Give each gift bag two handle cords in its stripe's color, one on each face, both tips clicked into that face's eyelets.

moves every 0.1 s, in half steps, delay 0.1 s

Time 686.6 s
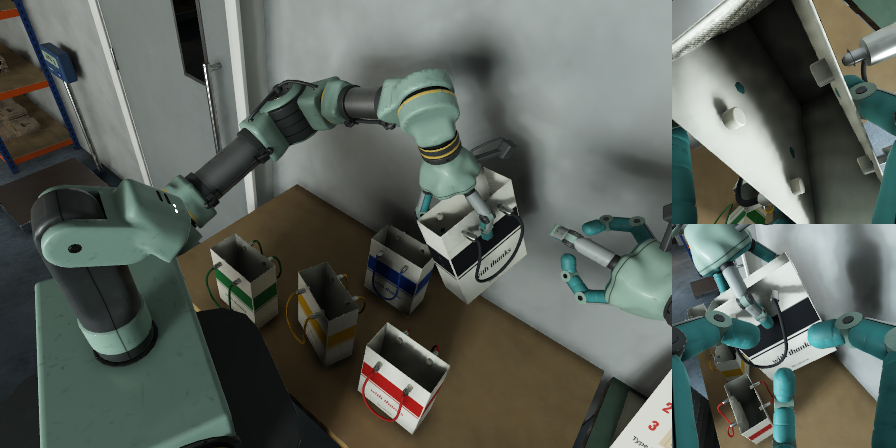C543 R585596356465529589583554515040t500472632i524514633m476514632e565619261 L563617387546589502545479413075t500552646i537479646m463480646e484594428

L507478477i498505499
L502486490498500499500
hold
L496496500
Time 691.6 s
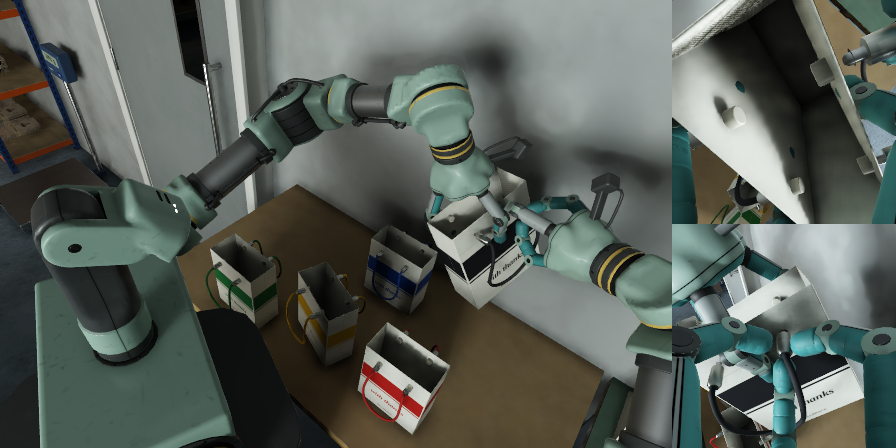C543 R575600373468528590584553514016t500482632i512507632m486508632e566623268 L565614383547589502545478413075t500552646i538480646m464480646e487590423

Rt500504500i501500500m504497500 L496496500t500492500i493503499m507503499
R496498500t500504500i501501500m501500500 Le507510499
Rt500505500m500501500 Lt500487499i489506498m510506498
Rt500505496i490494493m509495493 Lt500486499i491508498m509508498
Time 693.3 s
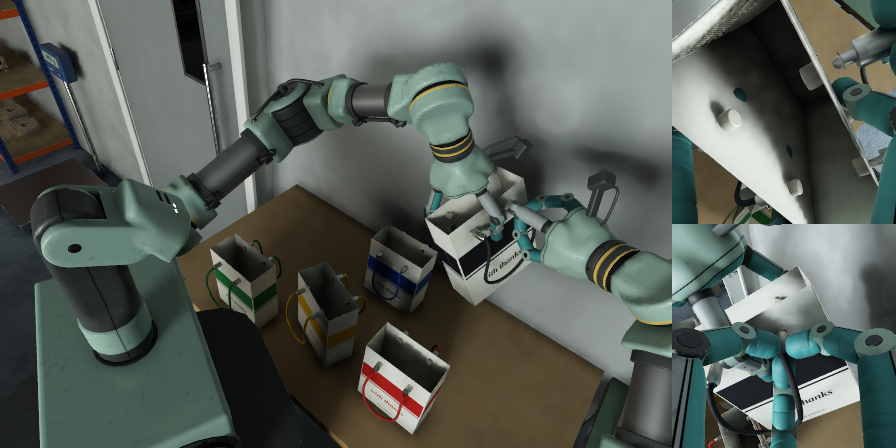C543 R575600375468527591584553513007t500488632i509505632m490506632e566623269 L565614385546589502540481410069t500548647i532477646m466479646e487591423

R481506527 L500492500509514499500t500488498i497513498
R481506527
R479506526i478488480 L500492494506508500500i499516498m508510498
Lt500492499i494511498m510508498
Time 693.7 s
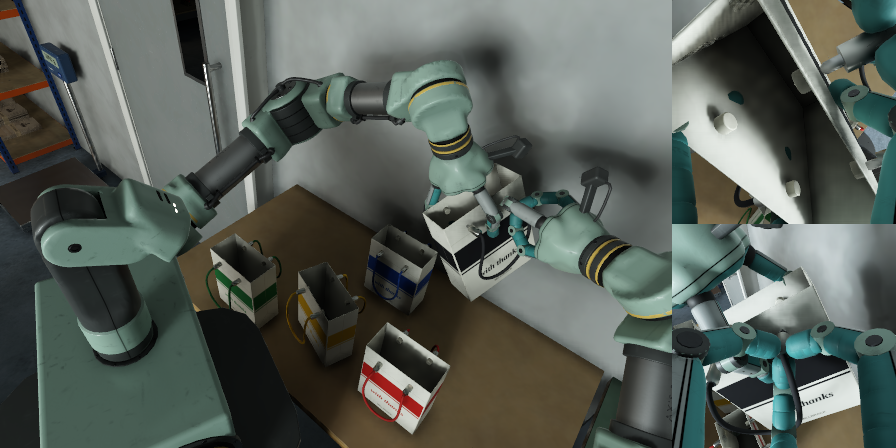C543 R574600377468527591584553513007t500489631i510505632m490506632e566624271 L565614387547588502536484408070t500546646i532474646m465477646e486591424

L498494488
hold
R487506512 L497494490504504501500
Rt500514489i477487478m522487479
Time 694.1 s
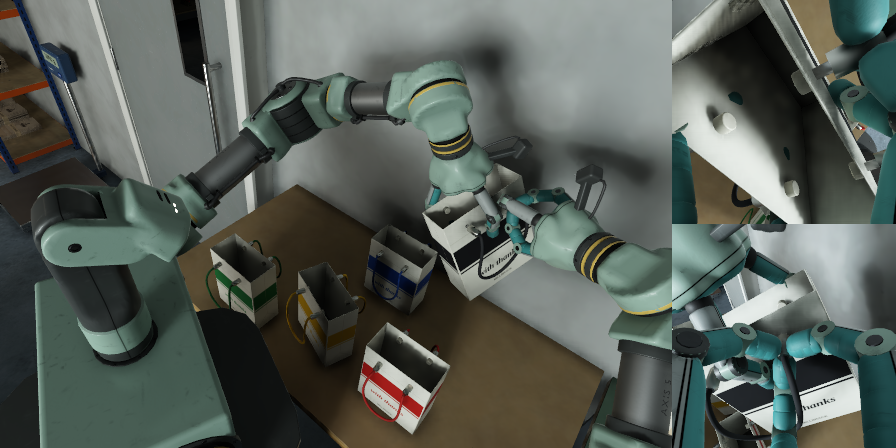C543 R573601378468527591584553513007t500489630i510505632m490506632e566624272 L565614387547588503535484408070t500545646i531473645m466476646e486591424

hold
hold
hold
hold
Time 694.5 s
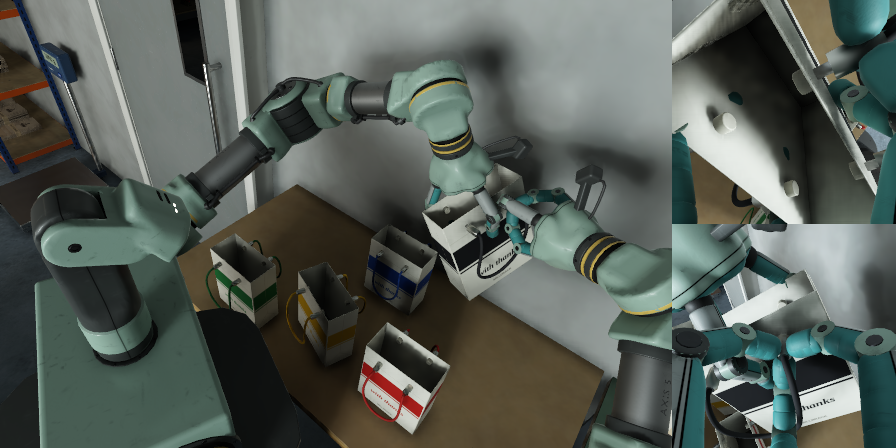C543 R573601378468527591584553513007t500489630i510505632m490506632e566624272 L565614387546589502534484407070t500545646i531473645m466476646e486591424

R487504512
R486504514
R485506516 Li494513498m509511498
R484506517
hold
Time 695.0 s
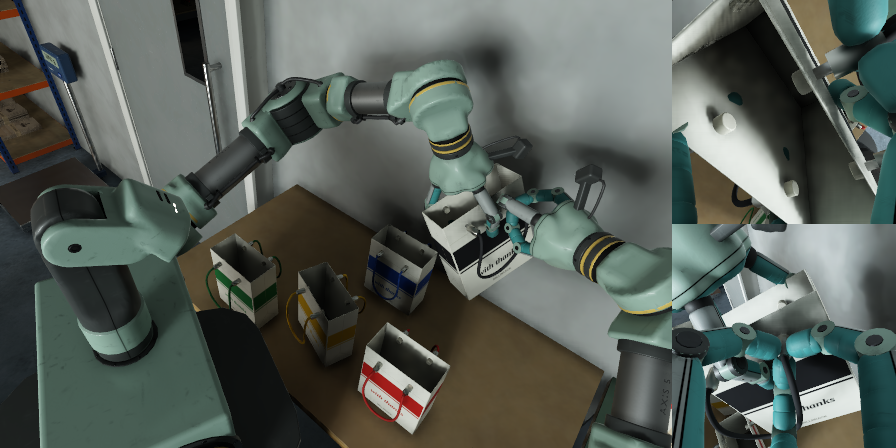C543 R573601378468527591584553513007t500489630i510505632m490506631e566624272 L565614387546589502535484408070t500545646i531473645m466476646e486591424

hold
R485504511 L499492487
R487504506
R493502497 L498492484502500501500
R496498488 L497494486500498500500i495514498
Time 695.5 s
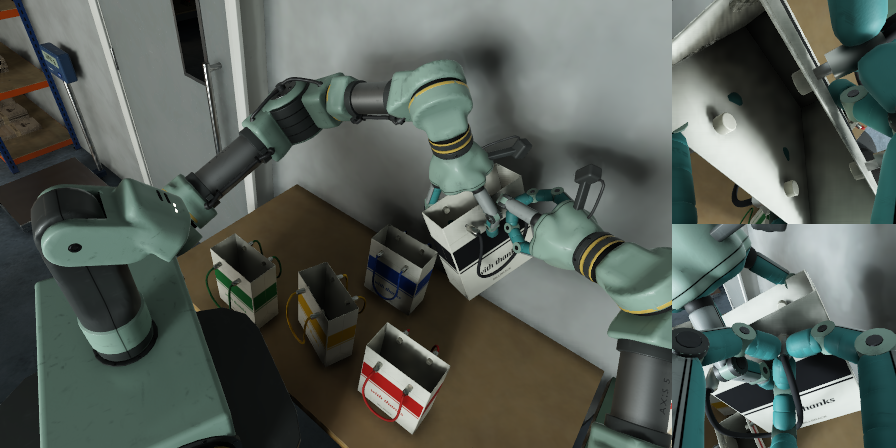C543 R573601378468527591584553513007t500489630i510505632m490506631e566624272 L565614387547589502535484408070t500546646i531473645m466476646e486591424

R501496481 L497494486500496500500
R504496478 L497494490500496500500
R505496483 L496496494500496500500
R503496488t500513491i479489480m520488482 Li493508499m506509499
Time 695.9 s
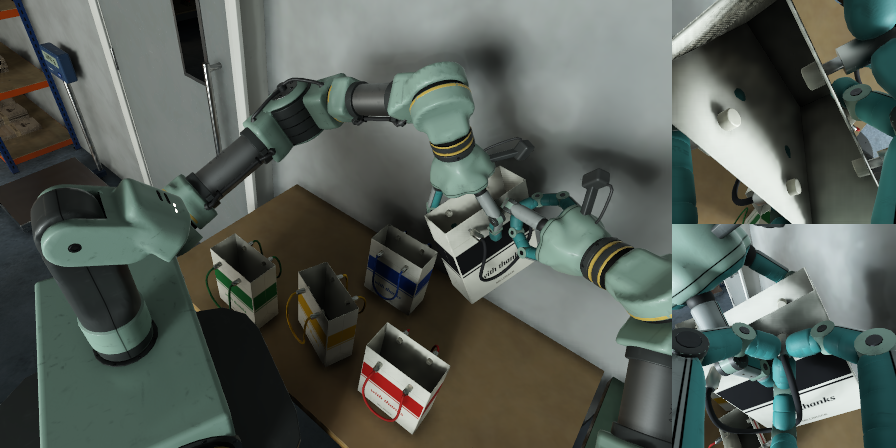C543 R574601375467528590584553514007t500488631i510505632m490506632e566624270 L565614385547588502537483409069t500549646i533478646m468478646e487590423

R500496494t500510494i483491485m516490487
Rt500512492i481490483m518489485 L495496502498498499500i493504499m504507499
Rt500514490i479489480m520488482
Rt500515488i477488477m521487479
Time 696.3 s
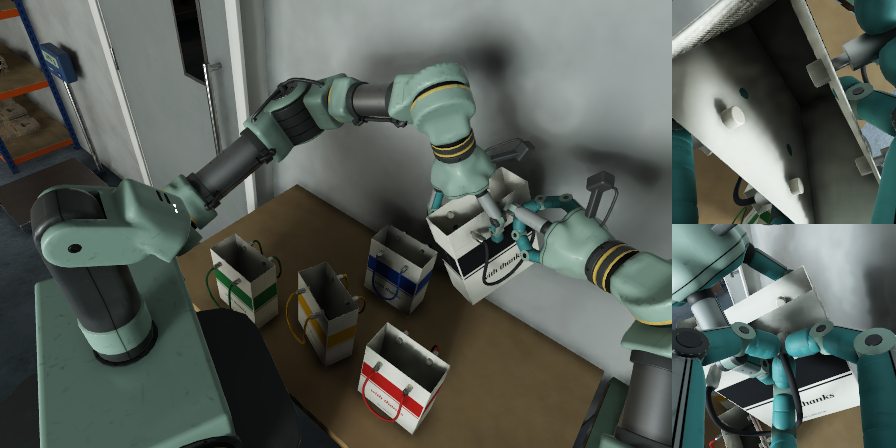C543 R575601374467528590583553514007t500488631i510504632m490506632e566624270 L565614384546589503537483409068t500550647i532479646m468480646e487590423

hold
Rt500512491i482491484m517490485
Rt500504497i493497495m507496495 Lm503508499
Rt500499500i501500500m499500500
Rt500498500i502501500m498501500
Rt500497500i503502500m497502500
Rt500496500i503502500m497502500
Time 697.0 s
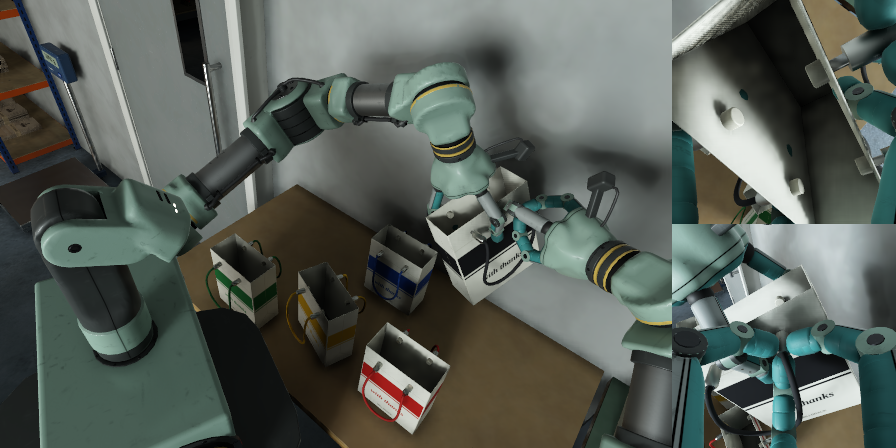C543 R575600374467528590583553514010t500486632i512505633m489506633e566623269 L565614384546589503538483409068t500550647i531478646m467480646e487590423

Rt500488501i511507500m490506500 Lt500487498i496505499m504509498
Rt500483501i515510499m485509500
Rt500487501
Rt500493501i507505500
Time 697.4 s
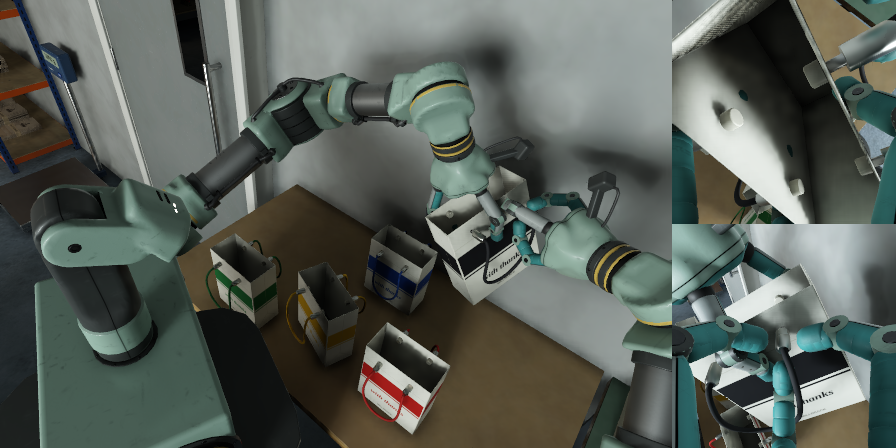C543 R575600374467528590584553514031t500475633i520511633m480511632e566623269 L565614385547588503538483409068t500549646i531478646m467480646e487590423

Rt500498500
hold
hold
R496496499
R499496493
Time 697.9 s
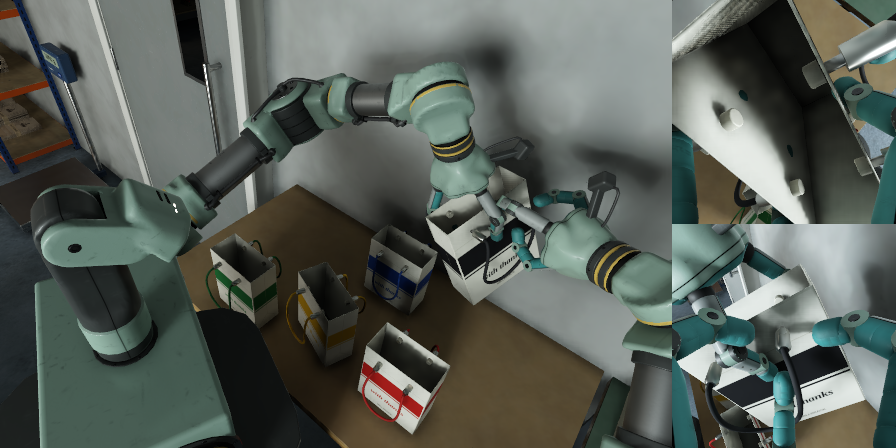C543 R575600374467528590584553514048t500468633i527516633m473516632e566623269 L565614385547588502538483409068t500549646i531478646m467480646e487590423

R504494480 Lt500489499i496506499m504510499
R510490463
R517486447
R522484435
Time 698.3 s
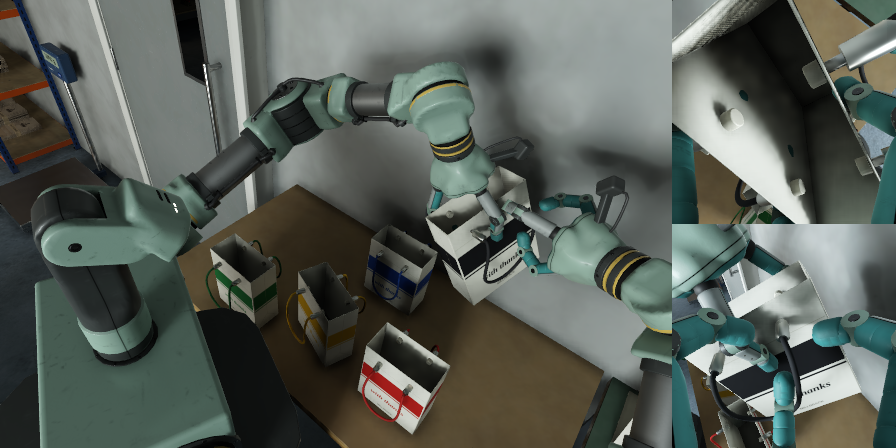C543 R577600370468528590584553514048t500468633i527516633m472516632e566623267 L565614385547588502538482409068t500549646i531478646m467481646e487590423

R522486434
R522486440
R515490458
R505492476
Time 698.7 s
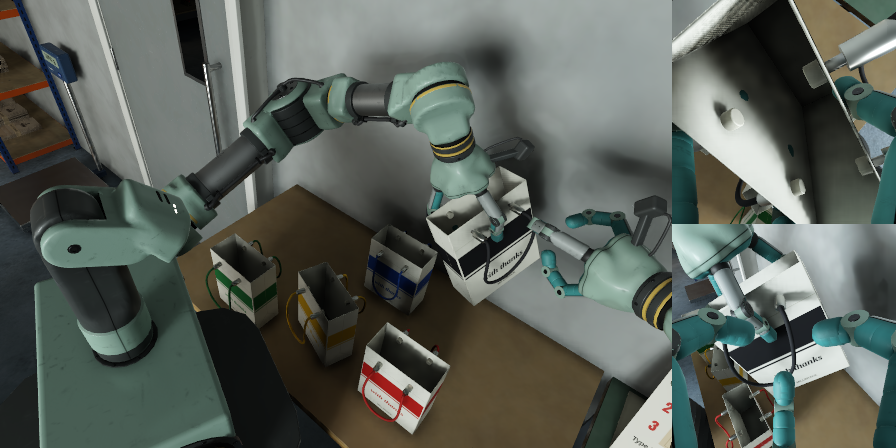C543 R581598359468528591584553514048t500468633i527516633m472516632e565622261 L565614384547588502538483409068t500549646i531478646m467481646e487590423

R499496491
hold
hold
hold
Ri499500500m501499500
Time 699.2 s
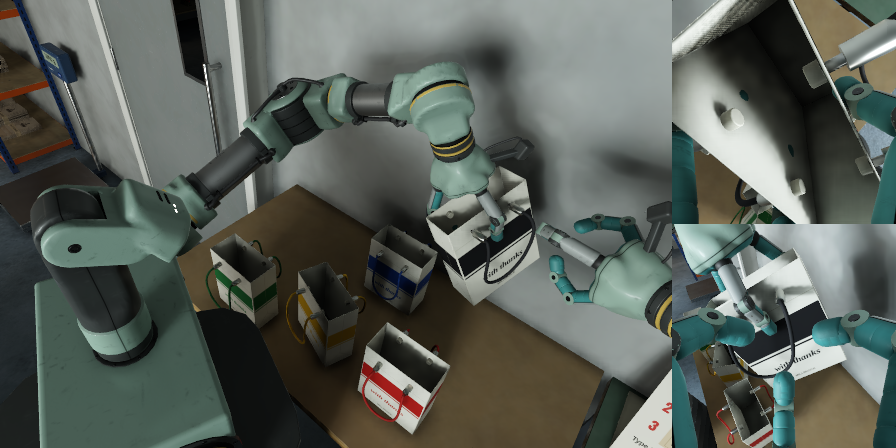C543 R582597357467528590584553514048t500468633i527516633m472516632e565622259 L565614385547588502538483409068t500549646i531478646m467481646e487590423

Rt500505499i493496497m507496497
Rt500503500i497498500m503498500
Rt500504498i494497497m506497497
Rt500501500i501501501m499500501 Li497506499
hold
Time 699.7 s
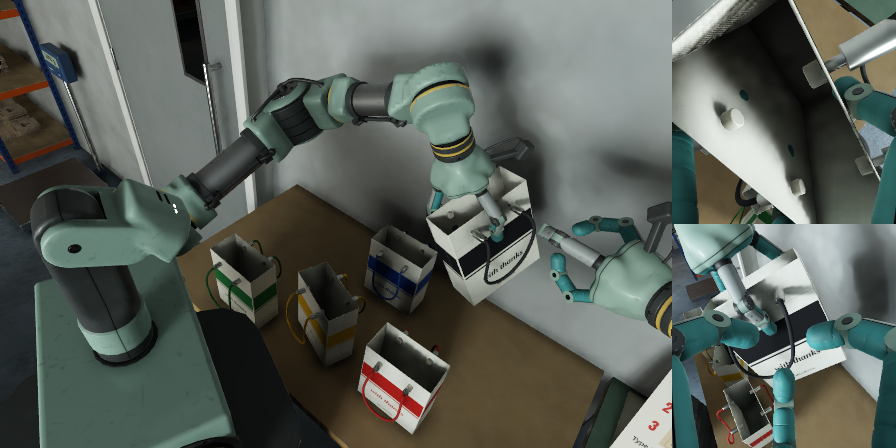C543 R582597357468528590584553514037t500472632i522513631m478513631e565622259 L565614385547588502538483409068t500549646i531478646m467481646e487590423

Rt500500501m498501502
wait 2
L493498508
L489500517
L480502535497494501500
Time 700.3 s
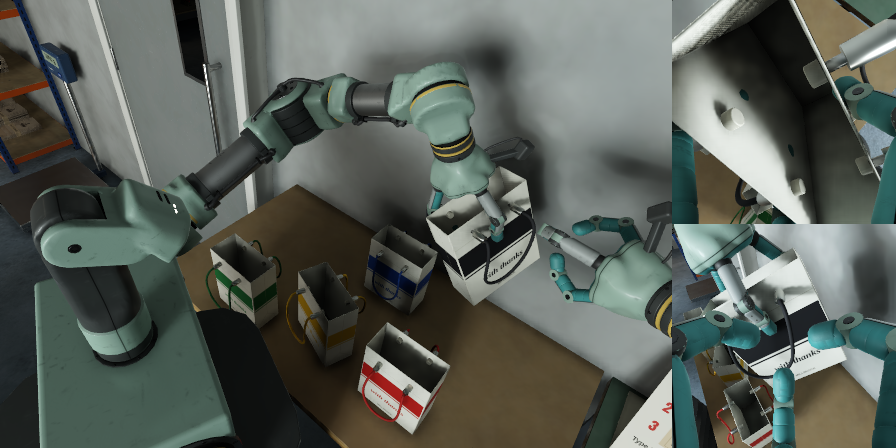C543 R582597357467528590584553514040t500472632i524514632m476514632e565622259 L565614385547588503538483409068t500550646i531479646m467481646e487590423

L469504555492486503500
R494500500499500497500 L456502577486472507500
R491504496498500495500 L447502595478458511500
R484520485492500482500 L438498606475444514500
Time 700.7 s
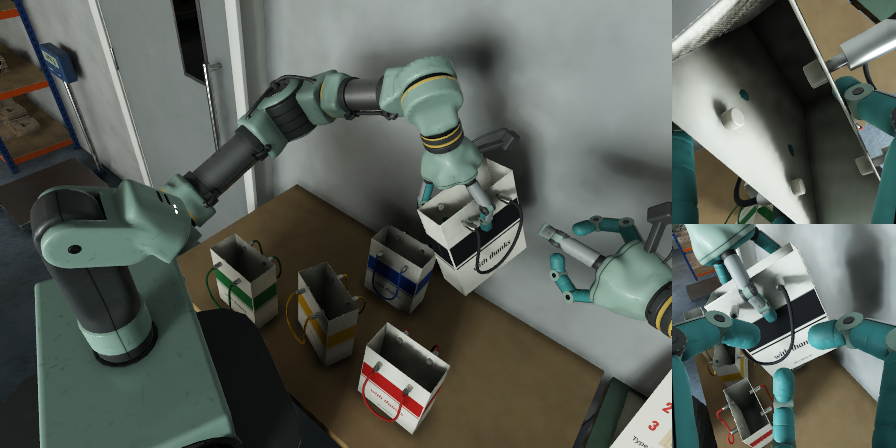C543 R582597357467528590584553514040t500472632i524514632m476514632e565622259 L561615393545589503545480413068t500550646i531479646m467481646e482591429

R474538472484500465500 L434496611470434516500e449512546
R461564452475498445500 L429496612471428519500e451508541
R450582437466496428500 L429496614471426519500
R443598427457490418500 L429496614475426518500
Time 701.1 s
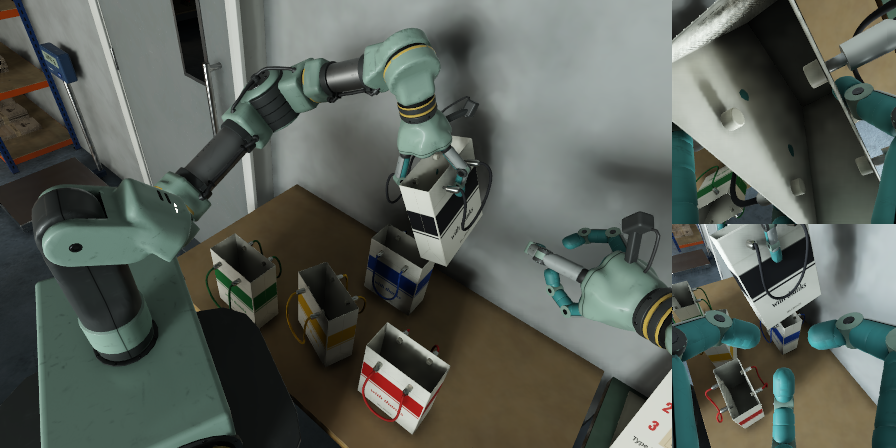C543 R579604353473540588592539510040t500472632i524514632m476514632e563621253 L551615412536593502574473439068t500550646i531479646m467481646e473593437

R440604424452486416500 L430494614478426517500
R440608424447482416500 L430496614480424518500
R441608427447480418500 L430500614482424519500
R444604430446480425500 L431512612484422519500
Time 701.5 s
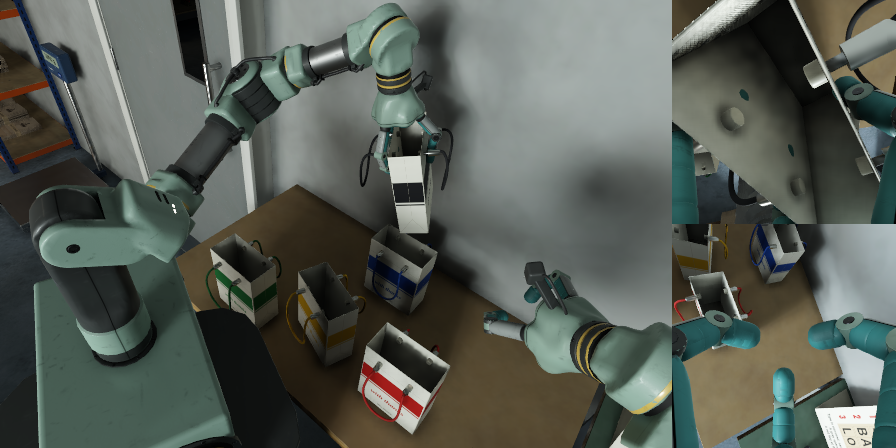C543 R570623339496569572599493512040t500472632i524514632m476514632e558618238 L539615431525597501595476481068t500550646i531479646m467481646e463592443

R448594436450480432500 L433528613485422520500
R458574449458484449500 L433558613488422519500
R469552464467486463500 L433588613490424520500
R482528480 L436618606494428519500e471578540
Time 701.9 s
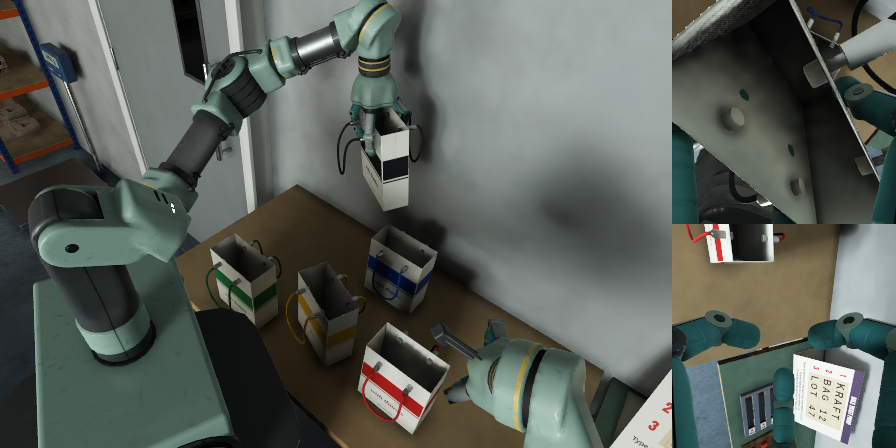C543 R562640328522584550586460531040t500472632i524514632m476514632e555614232 L527619451513599500595488529068t500550646i531479646m467481646e456592447

R490512492490496492500 L442636597496434516500
L456644573499448513500
L467646549499464508500
L481646525500480504500i498506499m503509498
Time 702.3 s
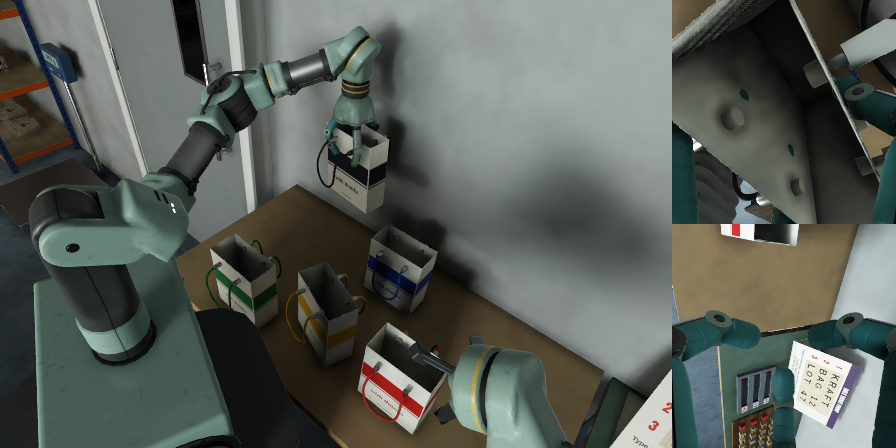C543 R561644325527586543582456537040t500472632i524514632m476514632e555613233 L517642469503600500576498565068t500550647i531479646m467481646e450607454

L490646509
L496646499
L497642497
L497634497
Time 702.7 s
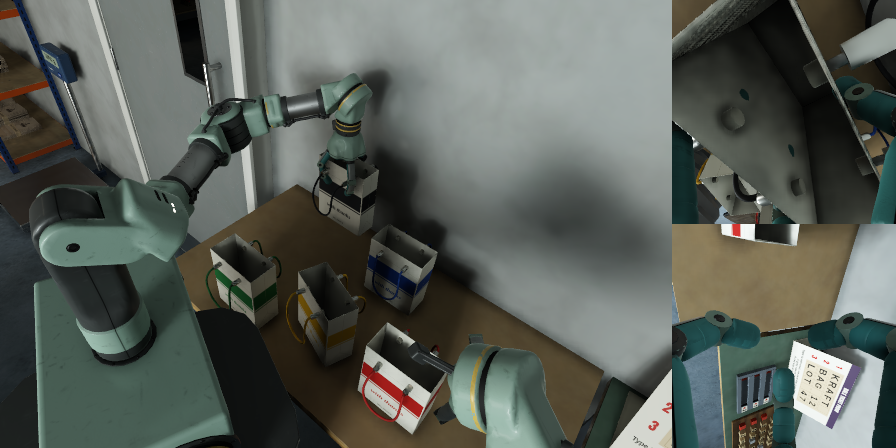C543 R560644325527586543582456537040t500472632i524514632m476514632e555613233 L514668472500600500570500571068t500550647i531479646m467481646e446623458

L499618497
L499594497
L499572497
L497550497
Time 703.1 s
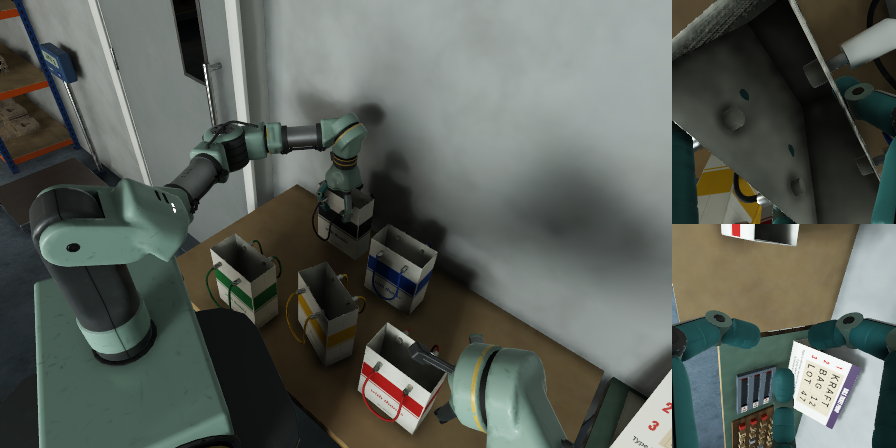C543 R560644325527586543582456537040t500472632i524514632m476514632e555613233 L515690472500600500570500571068t500550647i531479646m467481646e445635458

L497536497t500491499i498505499m503506499
L499524497t500497500i499502500m501502500
L498516499t500501500i501500501m499500501
Lt500502500i502499501m498499501
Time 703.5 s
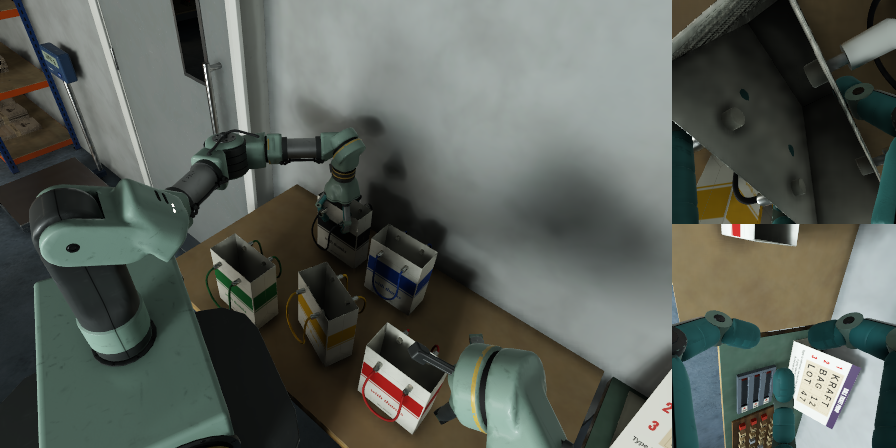C543 R560644325527586543582456537040t500472632i524514632m476514632e555613233 L514698472500600500570500571068t500550647i531479646m467481646e444640458

Lt500503500i503498501m497499501
Lt500503500i504498500m496499500
Lt500511500i518492500m484491500
Lt500521499i524489500m473485499
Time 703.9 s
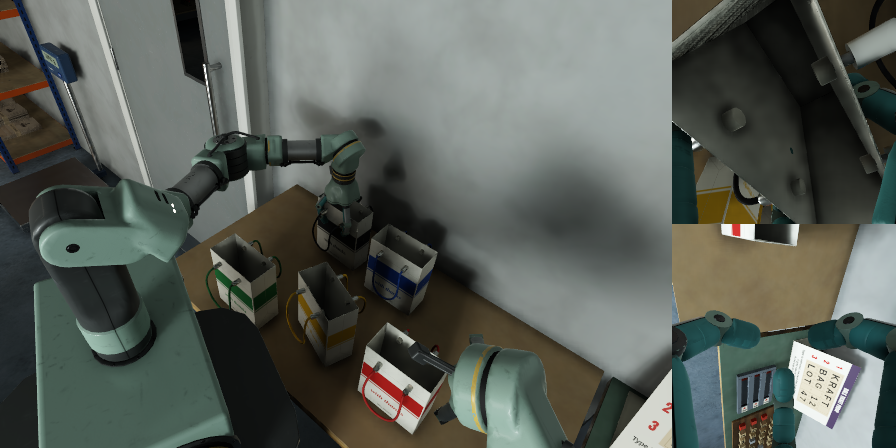C543 R560644325527586543582456537040t500472632i524514632m476514632e555613233 L515699472500600500570500571076t500555647i534477647m464479647e445641458

Lt500520499i524488500m472484498
Lt500509500m485491499
Lt500500501i508496499m496497499
Lm501500501
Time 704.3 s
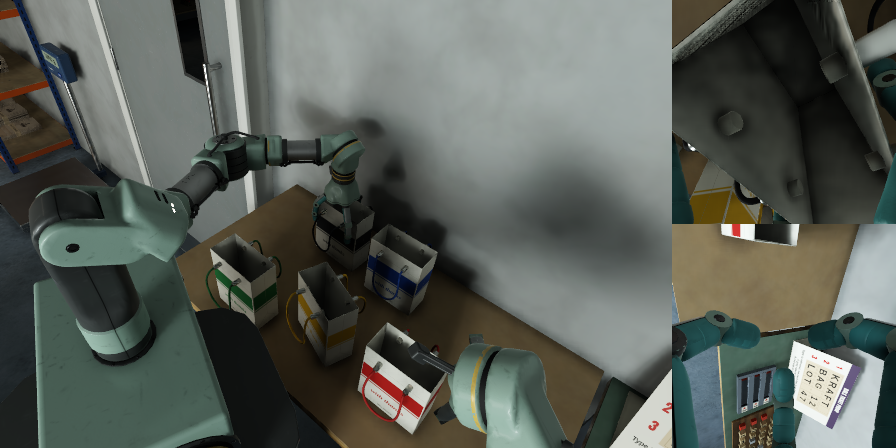C543 R560644325527586543582456537040t500472632i524514632m476514632e555613233 L514699472501600500570500571130t500576646i560465647m436463646e445641458

Lt500499500
Li501500500
hold
hold
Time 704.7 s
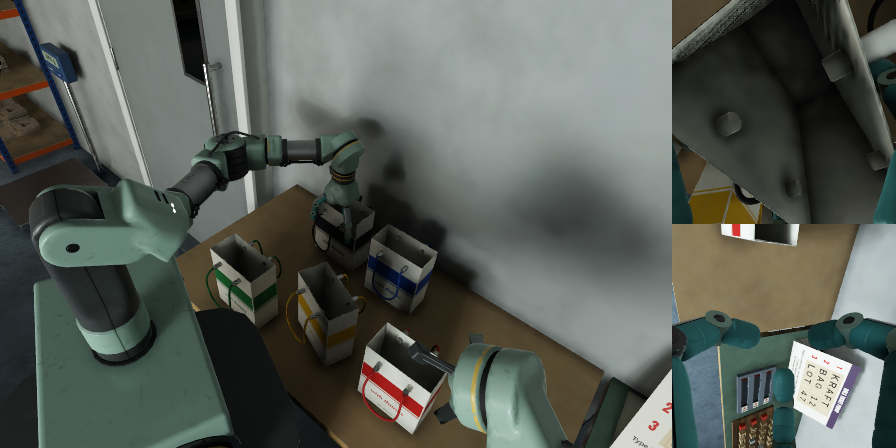C543 R560644325527586543582456537040t500472632i524514632m476514632e555613233 L514699472501600500570500571131t500573647i563463647m437463647e445641458

R499498497 L500496496
R500498496 L500496494
hold
hold
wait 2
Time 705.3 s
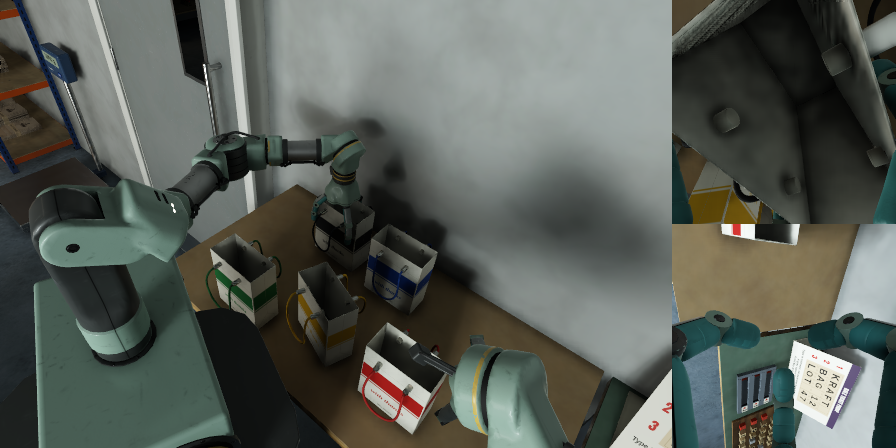C543 R561644325527586543582456537040t500472632i524514632m476514632e555613232 L515699472501600500570500571131t500573647i563463647m437463647e445641458

L499482497
L499462497
L498426499
L498398499
L497380497500504500500
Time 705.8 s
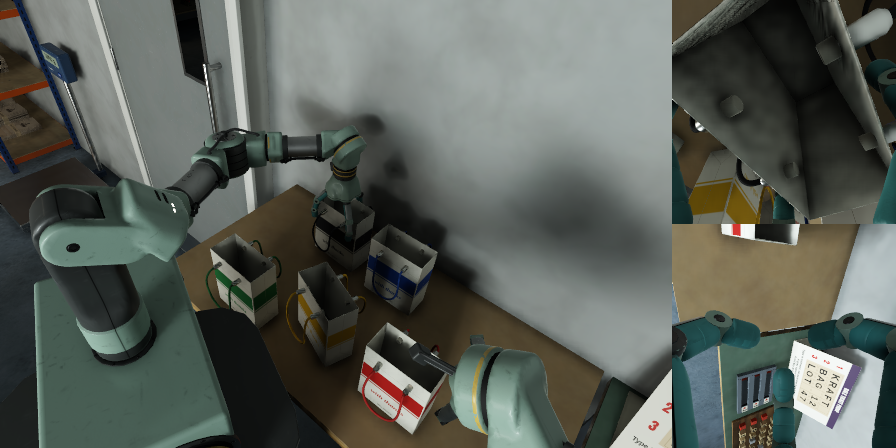C543 R561644325527586543582456537040t500472632i524514632m476514632e555613232 L515694472501600500570500571131t500573647i563463647m437463647e445638458

L497380490500510500500
L497402481501526498500
L499428471500542494500
L497454460502562490500e486486503
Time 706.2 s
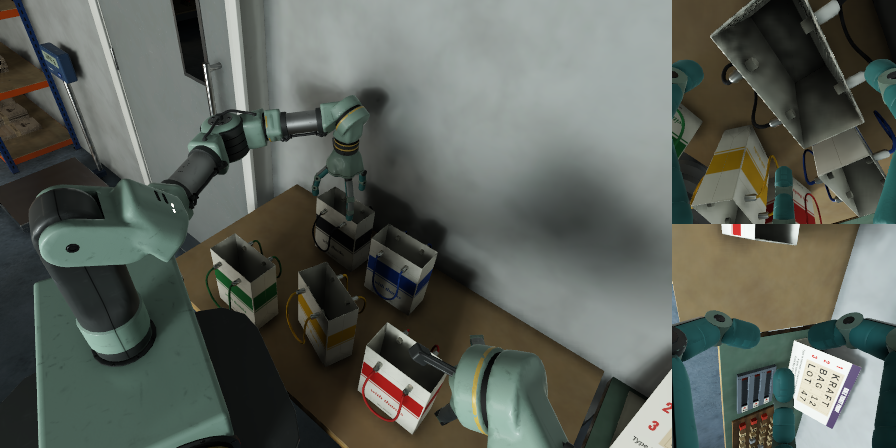C543 R561644325527586543582456537040t500472632i524514632m476514632e555613232 L515675471501600500574499567131t500573647i563463647m437463647e445627458

L495466453503578488500e483496504
L496470447505588487500
L495472444508590486500
L495472444510590485500
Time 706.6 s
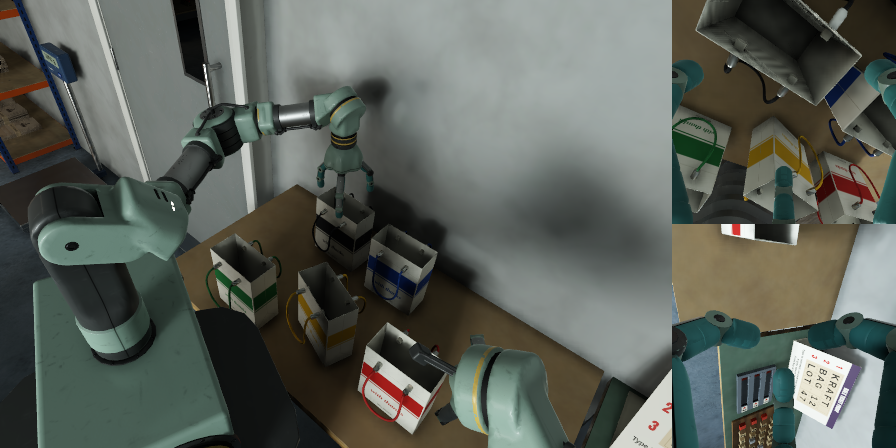C543 R561644325527586543582456537040t500472632i524514632m476514632e555612232 L515668464507600500595493530131t500573647i563463647m437463647e441624459

L497472443510590485500
L496472445512590486500
L497472443514590486500
L495472444517590485500
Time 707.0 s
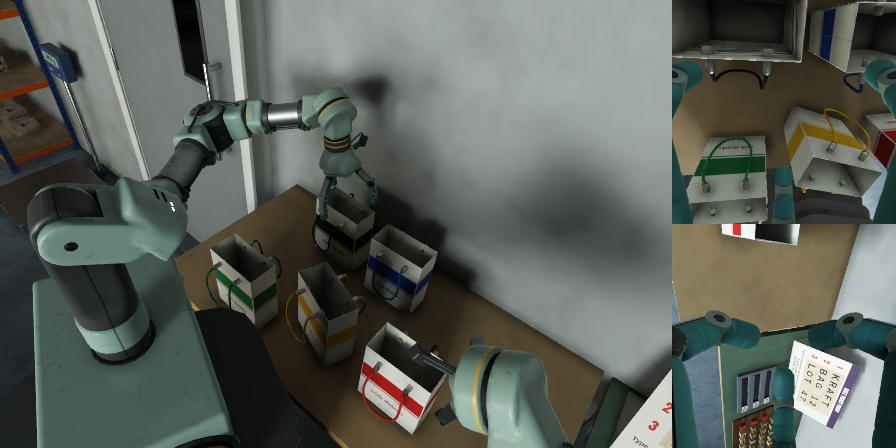C543 R561644325527586543582456537040t500472632i524514632m476514632e555612232 L515664454516599500596484476131t500573647i563463647m437463647e437623460

L495472444519590486500
L495472444520590487500
L497472443523588486500
L497472443525588486500
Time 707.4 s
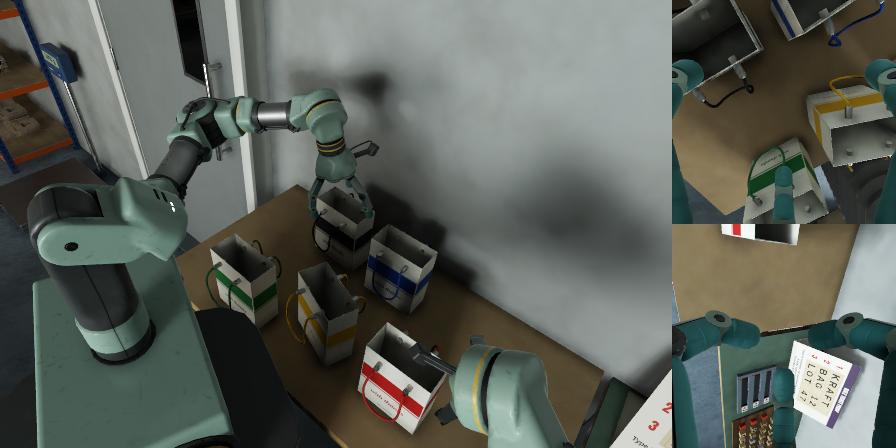C543 R561644325527586543582456537040t500472632i524514632m476514632e555612232 L514659445525597500568483429131t500573647i563463647m437463647e433621460

L496472445525588486500
L495472444528586485500
L496472445529586486500
L495474444532586485500
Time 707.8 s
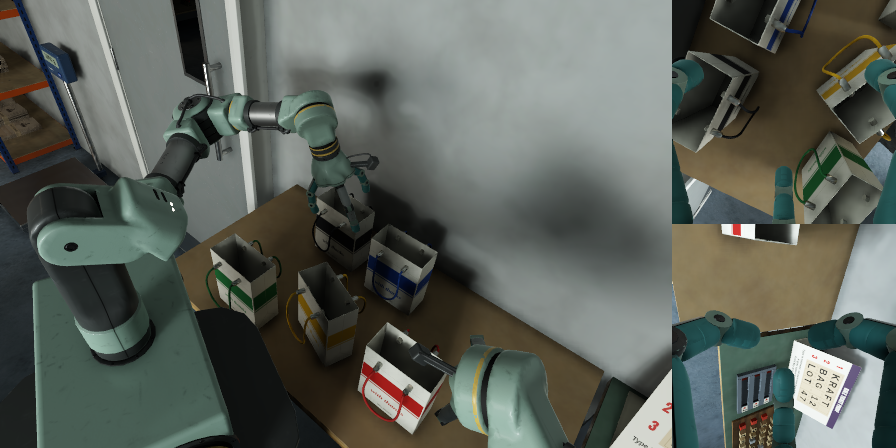C543 R561644325527586543582456537040t500472632i524514632m476514632e555612232 L514655435533594500521492403131t500573647i563463647m437463647e432619460

L496472445534586486500
L496472445536584484500
L496472445538582485500
L497472443538582485500
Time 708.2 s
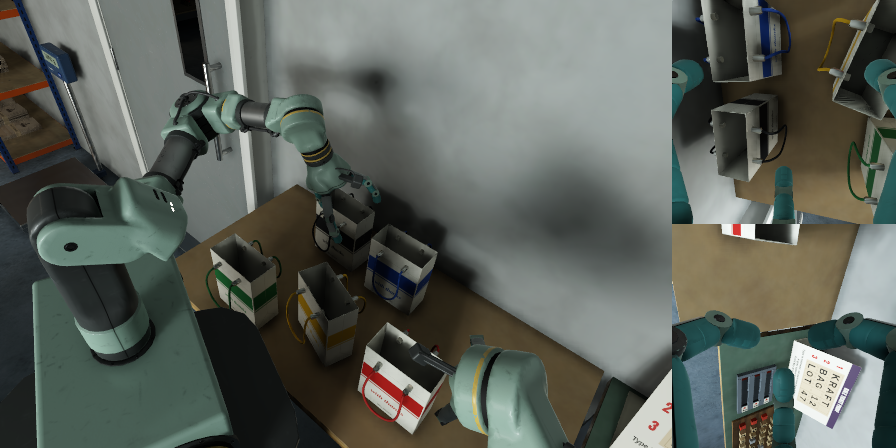C543 R561644325527586543582456537040t500472632i524514632m476514632e555612232 L514650426541591500471513405131t500573647i563463647m437463647e431616460

L495474444539580488500
L496476451535570488500
L495480459532558489500
L497484471523540492500
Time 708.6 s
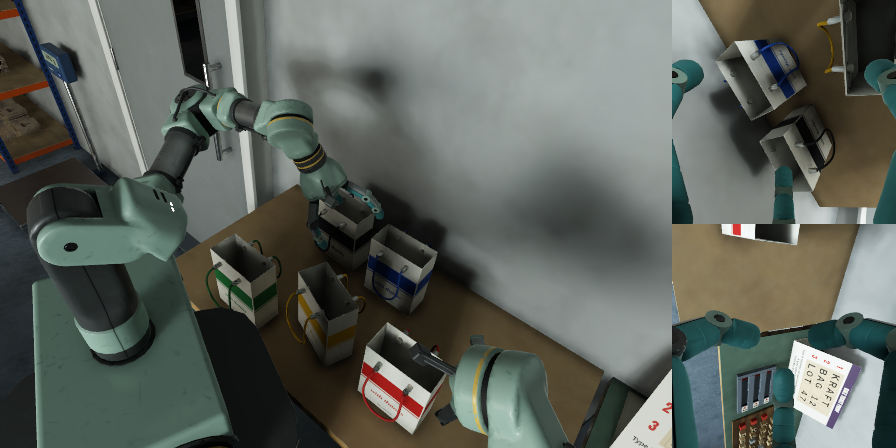C543 R561644325527586543582456537040t500472632i524514632m476514632e555612232 L514646416548588500434536435131t500573647i563463647m437463647e433613459

L497490481513524494500
L499494493505512498500
L499496497
hold
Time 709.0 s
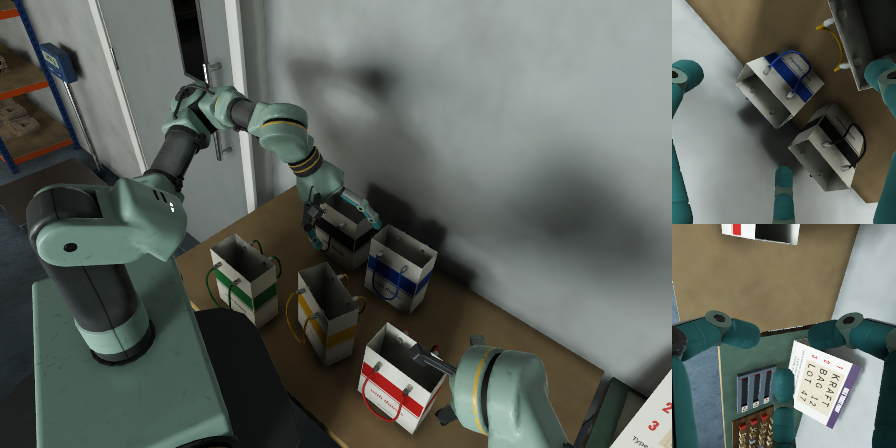C543 R561644325527586543582456537040t500472632i524514632m476514632e555612232 L514644412551586499424545453131t500573647i563463647m437463647e433611459

hold
hold
hold
hold
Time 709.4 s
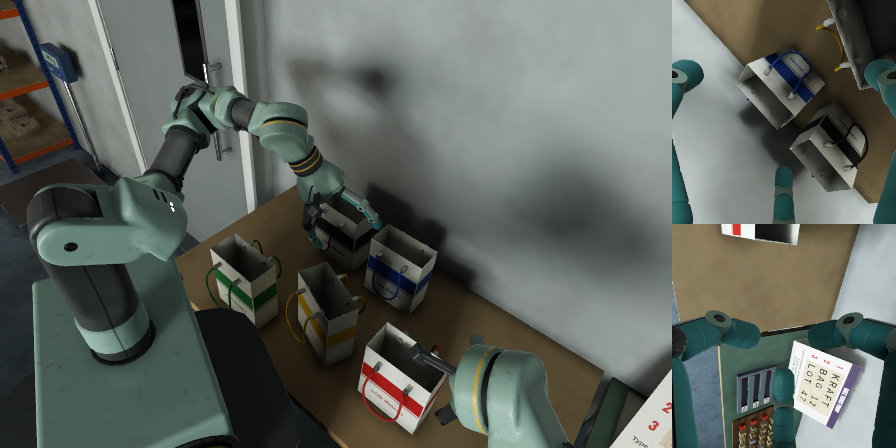C543 R561644325527586543582456537040t500472632i524514632m476514632e555612232 L514644413551586499424545453131t500573647i563463647m437463647e433611459

hold
hold
hold
hold
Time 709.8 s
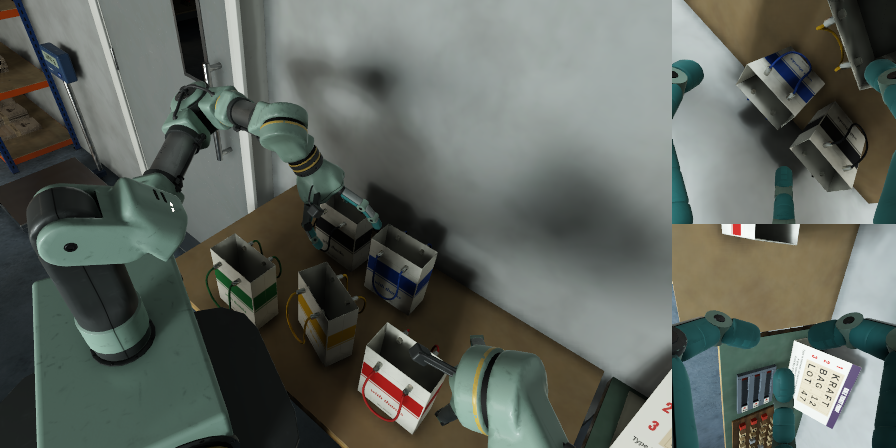C543 R561644325527586543582456537040t500472632i524514632m476514632e555612232 L514644413551586499424545453131t500573647i563463647m437463647e433611459

done
